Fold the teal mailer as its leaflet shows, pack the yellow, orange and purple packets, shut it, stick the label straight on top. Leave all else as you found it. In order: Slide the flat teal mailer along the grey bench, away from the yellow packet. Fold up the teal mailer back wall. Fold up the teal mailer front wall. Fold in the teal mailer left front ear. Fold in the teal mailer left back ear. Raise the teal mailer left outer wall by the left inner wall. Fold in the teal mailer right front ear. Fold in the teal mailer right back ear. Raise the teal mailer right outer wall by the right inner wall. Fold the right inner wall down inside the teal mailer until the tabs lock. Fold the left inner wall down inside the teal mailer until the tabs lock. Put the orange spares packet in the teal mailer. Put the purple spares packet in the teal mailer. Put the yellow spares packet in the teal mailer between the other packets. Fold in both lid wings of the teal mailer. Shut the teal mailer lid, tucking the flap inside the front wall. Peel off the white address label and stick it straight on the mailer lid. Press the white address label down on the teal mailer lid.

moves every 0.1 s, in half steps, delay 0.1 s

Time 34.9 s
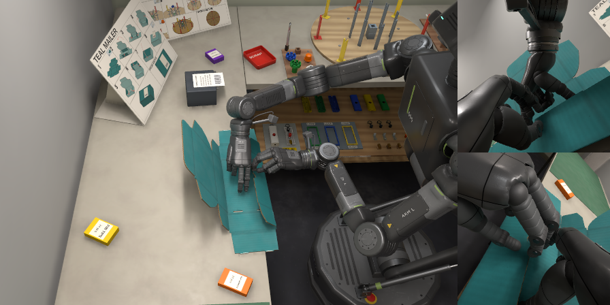C548 R516787481498600498500498400096t515488623i524604625m504609625r490540566l479539560e576746550 L528777480423562486561578511008t515463622i523440624m506439623r490459562l479460556e607776415

Rt505501500m504494502 L530474498505500470500t501501500i500499500m500500501r500500501l500500501
Rm504493502 L530484498506500473500t500509502i500494501m500494501
Rt504502500m504492502 L527494498505500474500t499512503i500491502m500492502r500499503l500500503
Rt503504501m504491502 L527502498505500474500t499511502r500500502l500500502
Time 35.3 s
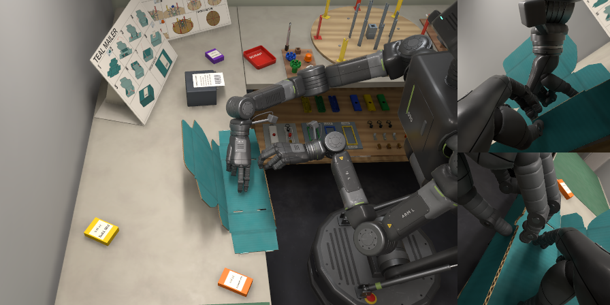C548 R516787481498600498500498400096t518488622i524604625m505609625r490540566l479539560e576746550 L534774480436576489575565514018t515469623i523436625m506436625r490459563l478460557e607776416

Rt502505501m504490502 L532510499504500472500t500509502m500496501r500500502e503504509
Rt500505501m504490502 L534514498504500472500t500505501r500500502l500500501e505504508
Rt499505501m504489502 L524510499t500501500r500500502
Rt501504501m504488502 L510504499502500494500r500501501
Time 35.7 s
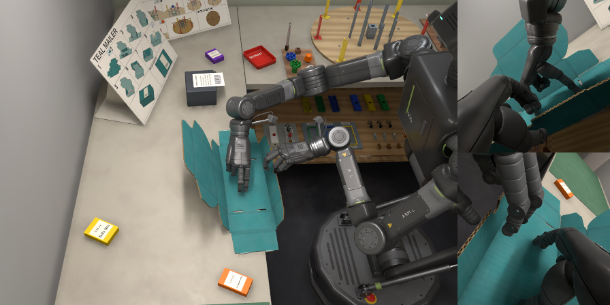C548 R516787481498600498500498400096t518490622i524604625m505608624r490540566l479539560e576746550 L541777480450586491585551515030t515477625i523432626m506432626r490459565l478460559e608777418

Rt498504501 Ll501501501
Rt501504501m504488503 Lt500499500
Rt498504501m503488503
Rt502503501
Rt501503501m503487503
Rt500503501m502487503
Rt496503500 L502498501
Rt501503500
Rt500502500m502487502
Rt500501501m502487502
